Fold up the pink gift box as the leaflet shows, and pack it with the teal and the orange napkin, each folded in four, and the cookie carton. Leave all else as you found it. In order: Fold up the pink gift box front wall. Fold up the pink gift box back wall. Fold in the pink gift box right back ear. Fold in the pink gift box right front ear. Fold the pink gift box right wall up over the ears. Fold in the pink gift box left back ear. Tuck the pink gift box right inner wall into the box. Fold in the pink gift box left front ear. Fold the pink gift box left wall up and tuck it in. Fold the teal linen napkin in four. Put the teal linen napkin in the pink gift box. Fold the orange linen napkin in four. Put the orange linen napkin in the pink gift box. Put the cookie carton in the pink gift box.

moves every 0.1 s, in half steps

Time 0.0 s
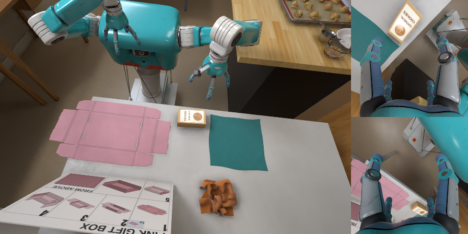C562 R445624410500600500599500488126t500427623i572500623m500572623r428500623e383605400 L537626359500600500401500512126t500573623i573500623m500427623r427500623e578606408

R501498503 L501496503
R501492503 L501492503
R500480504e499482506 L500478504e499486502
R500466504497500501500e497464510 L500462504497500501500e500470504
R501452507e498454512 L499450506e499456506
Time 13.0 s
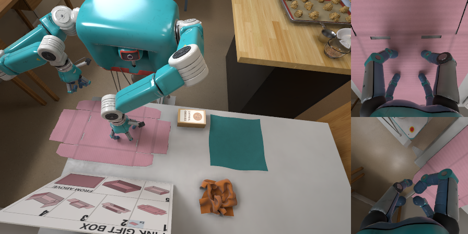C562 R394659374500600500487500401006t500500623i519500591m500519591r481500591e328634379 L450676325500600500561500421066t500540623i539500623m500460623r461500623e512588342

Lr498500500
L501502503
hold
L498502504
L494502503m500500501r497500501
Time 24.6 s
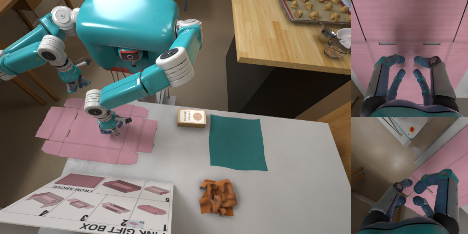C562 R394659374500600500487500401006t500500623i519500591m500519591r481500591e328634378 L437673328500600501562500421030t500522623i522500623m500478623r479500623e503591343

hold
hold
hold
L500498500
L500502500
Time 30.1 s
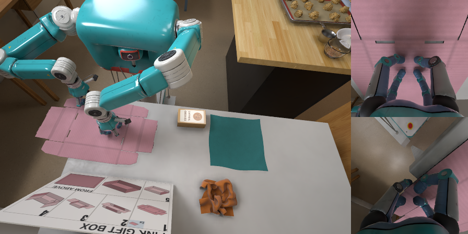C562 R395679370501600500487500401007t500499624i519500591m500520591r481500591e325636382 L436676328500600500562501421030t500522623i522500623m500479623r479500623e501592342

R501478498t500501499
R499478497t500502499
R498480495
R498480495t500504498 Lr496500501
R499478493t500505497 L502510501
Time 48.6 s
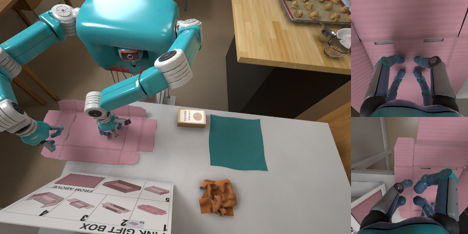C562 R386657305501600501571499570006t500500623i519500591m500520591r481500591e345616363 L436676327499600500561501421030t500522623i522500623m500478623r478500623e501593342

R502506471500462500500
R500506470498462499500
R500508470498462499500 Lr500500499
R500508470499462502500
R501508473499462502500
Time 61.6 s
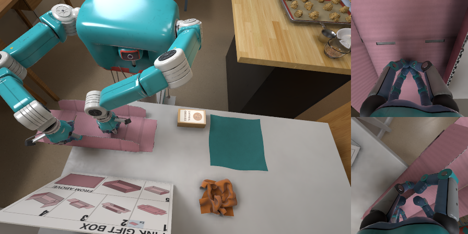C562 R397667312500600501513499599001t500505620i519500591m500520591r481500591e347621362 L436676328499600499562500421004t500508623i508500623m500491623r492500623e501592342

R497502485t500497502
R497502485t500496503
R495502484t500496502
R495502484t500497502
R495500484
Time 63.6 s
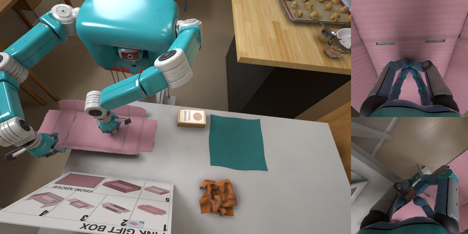C562 R383671301500600502513498599006t500500623i519500591m500520591r481500591e347622362 L436676328499600500561500421004t500509623i508500623m500492623r491500623e501592342

R500498500 Lr499500502
R498498499
R488496501500502500500
R481494501498506499500 Lt500499501
R477492501498508499500 Lm500498502
R477492501500508500500
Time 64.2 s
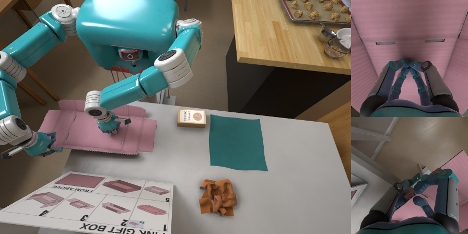C562 R379670301500600501516499599006t500500623i519500591m500520591r481500591e345622363 L436676328499600499561500421003t500508623i509500623m500492623r492500623e501592342

R476492503499508502500 Lt500500499
R476494503497508501500 Lt500500499i501500501r498500501
R478494502498512499500
R481496506500514500500 L504528502m500497502
R483496507502516501500e485490510
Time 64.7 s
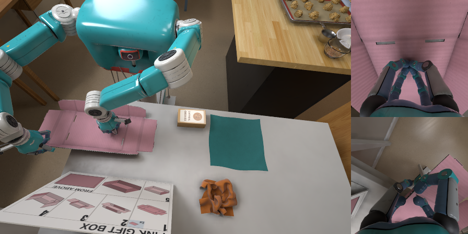C562 R374669302500600500526500597006t500500623i519500591m500520591r481500591e341621366 L436676328499600499561500421004t500509623i509500623m500492623r492500623e501592342

R485496508500518500500
R491492513500524500500 Li500500501r497500501
R497490519501530498500
R500490521501532498500
R503490520502532501500
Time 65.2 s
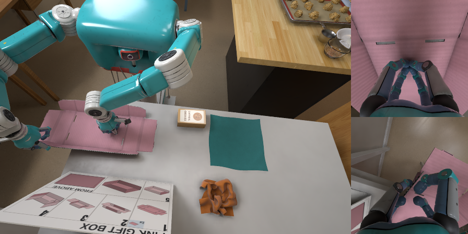C562 R372667307500600500548500588007t500499623i519500591m500520591r481500591e336620369 L436676328499600500561500421004t500509623i509500623m500492623r492500623e501593342

R507490520502532501500
R510490519500532500500
R512490520500534500500t500502499
R513490518501534498500
R517490516501532498500
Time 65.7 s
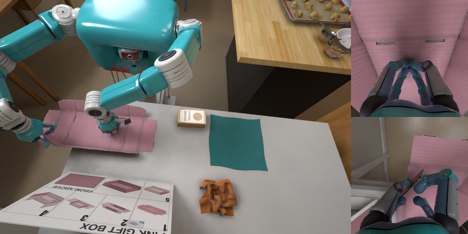C562 R374665312500600500572500569008t500499624i519500591m500520591r481500591e334619371 L436676328499600500561500421004t500509623i509500623m500492623r492500623e501593342

R517492514500532500500t500503499 Lr498500501
R521492511500532500500
R522492510503532499500t500503498
R523494508503532499500
R524496506500534500500 Lm500496502
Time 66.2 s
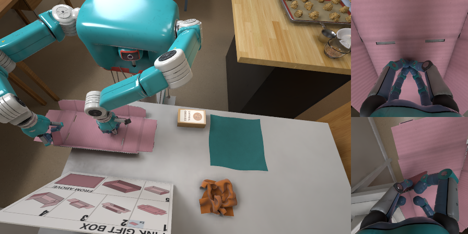C562 R380663316500600500590500544006t500500623i519500591m500520591r481500591e334619370 L436676328499600500561500421004t500509623i508500623m500492623r492500623e501593342

R523496503500532500500
R524496502500532500500
R526496498500532500500
R525498495500534500500 Lt500499500
R523500494500534500500
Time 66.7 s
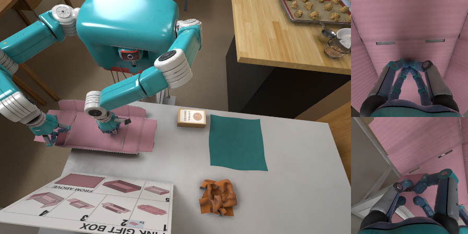C562 R386663316500600500599500514006t500501623i519500591m500520591r481500591e338620368 L436676328499600500561500421004t500509623i508500623m500492623r492500623e501593342

R522502493500532500500t500501500e518496487
R518502492500524500500
R515500490501520498500
R514502491501516498500 Li500500501
R514502491500514500500 Lt500499500
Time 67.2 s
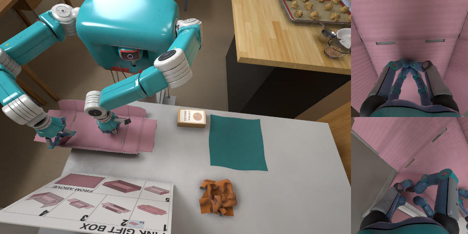C562 R391664314500600500600500492006t500500623i519500591m500520591r481500591e342620365 L436676328499600500562500421004t500509623i508500623m500492623r492500623e501592342

R507500495500510500500
R502498496t500500499
hold
hold
hold
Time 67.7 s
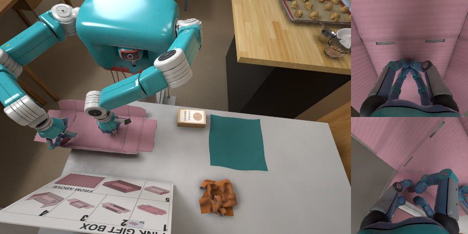C562 R392664314500600500599500487007t500500623i519500591m500520591r481500591e343620365 L436676328499600500562500421003t500508623i508500623m500492623r492500623e501592342

R485494503t500501500
R472490505
R469488504500504500500
R471488503500510500500
R473486504502512501500
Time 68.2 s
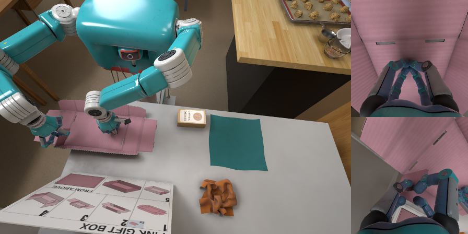C562 R387662315500600499599500485006t500500623i519500591m500520591r481500591e338619368 L436676328499600499562500421003t500508623i508500623m500492623r492500623e501592342

R474484506502512501500
R475482512500514500500
R475480521500516500500 Li499500501
R477482531500516500500
R477486538500516500500t500499500 Lr499500502
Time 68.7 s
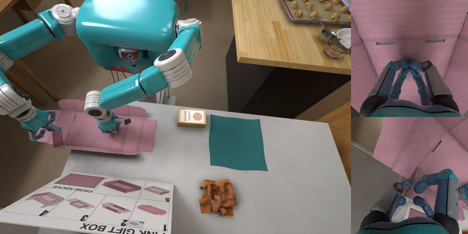C562 R380657319500600499596500472006t500501623i519500591m500520591r481500591e332617372 L436676328499600500562500421003t500508623i508500623m500492623r492500623e501592342

R483490545501520498500
R489492551503524499500 Lt500499500
R494498558502526501500e469490533 Lm500496502
R496500559500526500500 Lr498500501
R497500560501526498500
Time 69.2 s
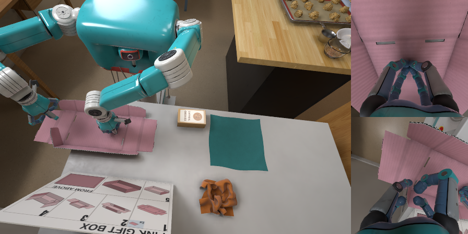C562 R377656335500600499587500451007t500500623i519500591m500520591r481500591e323615381 L436676328499600499562500421004t500508624i508500623m500491623r492500624e501593342

R497500560503526499500
R497502560503526499500
R496502559500526500500 Lt500499499
R497504557500524500500
R498506554503524499500
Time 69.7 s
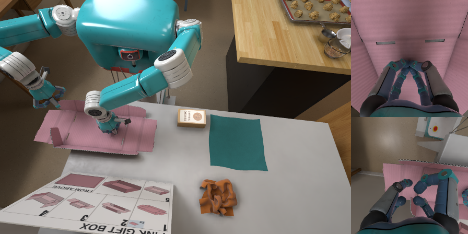C562 R376657351500600499573499431007t500500623i519500591m500520591r481500591e317613391 L436676328499600500561500421004t500508623i508500623m500492623r492500623e501593342

R498510546503520499500
R499514540500514500500 Lt500499500
R501518532500512500500 Lt500499500
R501520523503510499500 Lt500499500r498500501
R501520512503506499500
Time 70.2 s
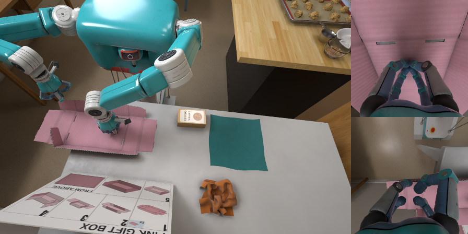C562 R376662362500600500562500422007t500500623i519500591m500520591r481500591e313613396 L436676328499600500562500421004t500508623i508500623m500492623r492500623e501593342

R500522504500502500500
R500522500
R499520497
R500520496 Lt500500499
R501520494 Li499500500m500497502
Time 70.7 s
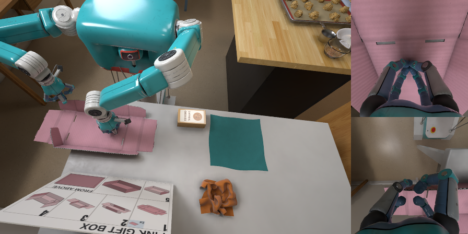C562 R376668362500600500562500421007t500500623i519500591m500520591r481500591e313616397 L436676328499600500562500421004t500508623i508500623m500492623r492500623e501593342

R500512496 Li499500500
Lt500499500i499500500r499500500
Li499500500
Li500500501
R499498497 Li500500501m500497502
R499498488 Li500500501
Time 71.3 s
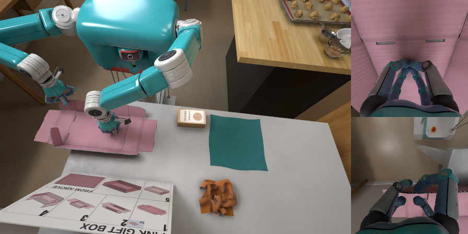C562 R376669362500600500562500421007t500500623i519500591m500520591r481500591e313617397 L436676328499600500561500421004t500509623i508500623m500492623r491500623e501593342

R499496481 Li501500500
R499492477500492500500 Li501500500
R499488477500484500500
R499486477500482500500 L504526502
R501486478500482500500t500501500 Li500500501r500500501
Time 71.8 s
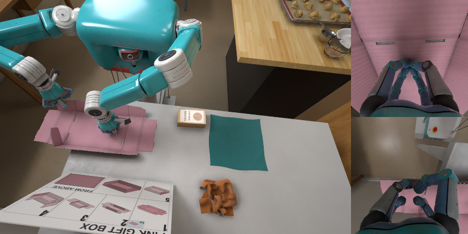C562 R376667356500600500570500428008t500499623i519500591m500520591r481500591e315617394 L436676328499600499562500421004t500509623i508500623m500492623r491500623e501593342

R503486477500482500500
R506486476500480500500
R508488477500480500500t500502499 Lt500499500
R511488479500482500500t500503499
R514488483500482500500
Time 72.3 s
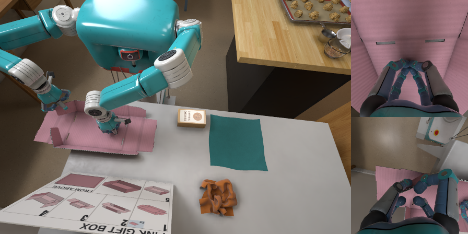C562 R378664351500600500581500442007t500499624i519500591m500520591r481500591e317618389 L436676328499600499562500421004t500509623i508500623m500492623r491500623e501592342

R514488483500480500500
R517490484500480500500e516494479
R519492485500482500500
R521492486500482500500t500502498
R522494489500482500500 Lt500498500
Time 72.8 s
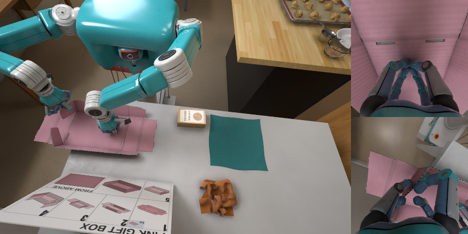C562 R383662347500600500590500457006t500500623i519500591m500520591r481500591e321617384 L436676328499600499562500421004t500509623i508500623m500492623r491500623e501592342

R524496490500482500500t500502498 L504528502
R524496493500480500500
R523496494500480500500t500502499
R524498497500482500500
R525500500500482500500
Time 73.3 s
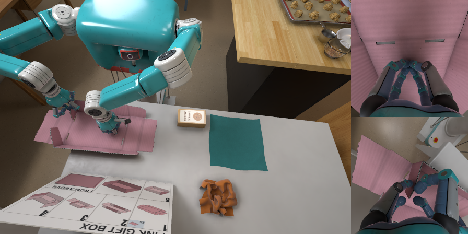C562 R390662346500600500597500474006t500501623i519500591m500520591r481500591e326618378 L436676328499600499562500421003t500508624i508500623m500492623r492500623e501592342

R524500502500482500500
R519500503500484500500t500501500
R514502503500488500500
R514502503500490500500 Lt500499499
R514502503501492498500
